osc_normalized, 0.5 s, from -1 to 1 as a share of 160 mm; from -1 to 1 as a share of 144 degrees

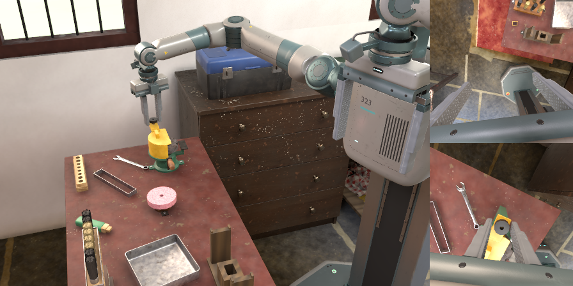R 402 -763 155, 0 0 -100, -100 8 0, 39. L 501 201 546, 0 0 -100, 0 -100 0, 128. Base. Camera 1123 571 972, -51 -68 -52, -79 61 -1

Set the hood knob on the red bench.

[-0.003, -0.001, 0.001, -0.002, 0.000, -0.417, 0.39, 0.000, 0.000, 0.000, 0.000, 0.000, 0.000, -1.00, 0.000, 0.000, 0.000]
